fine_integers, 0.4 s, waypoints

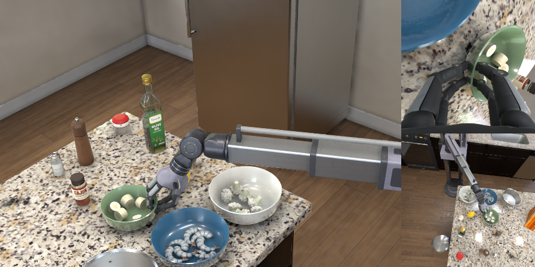R 881 481 33, 34 42 -84, 53 65 54, 0, tips 19 -5 145, 18 9 146, -18 7 146, -18 -9 146. Camera -119 1272 1177, 58 -58 -58, -74 -67 -6
88138,48109,3303,9572,26828,7852,0,1866,-500,14506,1842,854,14616,-1842,724,14586,-1842,-877,14616

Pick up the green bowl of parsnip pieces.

88102,48106,6682,9561,26772,7984,0,1846,2132,12741,1842,-3136,11647,-1842,-3138,11646,-1842,3182,11651
